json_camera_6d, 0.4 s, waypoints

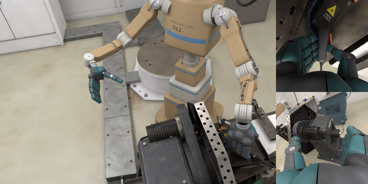R -189 -17 1597, 53 73 -43, -80 60 5, 156, tips 0 -96 181, 43 93 184, 14 93 184, -14 93 184, -43 93 184. L 536 288 1316, 24 74 62, 68 -59 43, 30, tips 0 30 179, 43 -26 183, 14 -26 183, -14 -26 183, -43 -26 183. Camera 2017, -11 -71 -69
{"right": {"position": [-0.189, -0.017, 1.597], "rotation": [-0.293, -0.318, -0.902, -0.797, 0.602, 0.046], "gripper": 0.156, "thumb": [0.000, -0.096, 0.181], "index": [0.043, 0.093, 0.184], "middle": [0.014, 0.093, 0.184], "ring": [-0.014, 0.093, 0.184], "little": [-0.043, 0.093, 0.184]}, "left": {"position": [0.536, 0.288, 1.316], "rotation": [-0.690, -0.321, 0.649, 0.683, -0.588, 0.435], "gripper": 0.030, "thumb": [0.000, 0.030, 0.179], "index": [0.043, -0.026, 0.183], "middle": [0.014, -0.026, 0.183], "ring": [-0.014, -0.026, 0.183], "little": [-0.043, -0.026, 0.183]}}

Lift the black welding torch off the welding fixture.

{"right": {"position": [-0.187, -0.017, 1.594], "rotation": [-0.280, -0.331, -0.901, -0.799, 0.601, 0.028], "gripper": 0.156, "thumb": [0.000, -0.094, 0.181], "index": [0.043, 0.091, 0.184], "middle": [0.014, 0.091, 0.184], "ring": [-0.014, 0.091, 0.184], "little": [-0.043, 0.091, 0.184]}, "left": {"position": [0.534, 0.283, 1.312], "rotation": [-0.683, -0.323, 0.655, 0.686, -0.590, 0.426], "gripper": 0.015, "thumb": [0.000, 0.003, 0.169], "index": [0.043, -0.014, 0.180], "middle": [0.014, -0.014, 0.180], "ring": [-0.014, -0.014, 0.180], "little": [-0.043, -0.014, 0.180]}}
